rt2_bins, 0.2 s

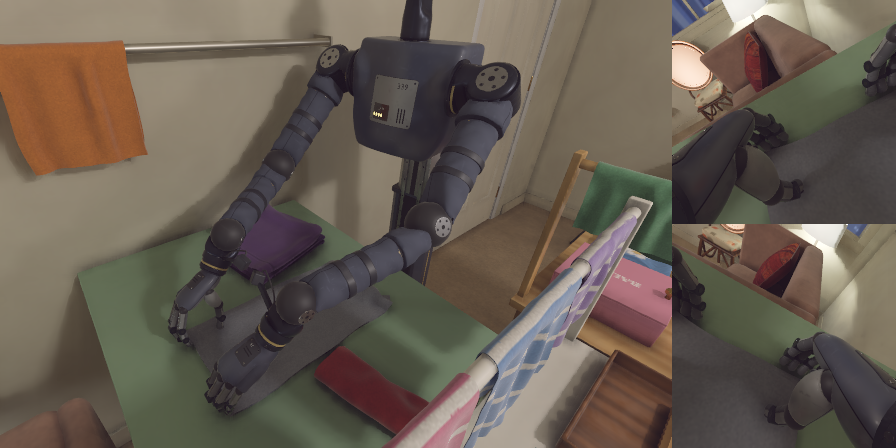R 685 -69 823, 6 20 -98, 99 -15 3, 56, tips 15 11 124, 21 82 125, 4 82 125, -13 83 122, -28 84 109. L 709 88 824, -1 -21 -98, -99 15 -3, 56, tips 15 -12 124, 21 -82 125, 4 -82 125, -13 -83 121, -28 -84 109. Base. Camera 905 490 1441, -65 -55 -53, -66 75 3

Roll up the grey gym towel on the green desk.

0 130 128 125 128 128 128 122 128 131 128 128 124 128 128 125 128 128 126 128 128 126 128 129 127 124 128 128 128 124 128 126 128 128 131 128 128 130 128 128 130 128 128 130 128 128 128 128
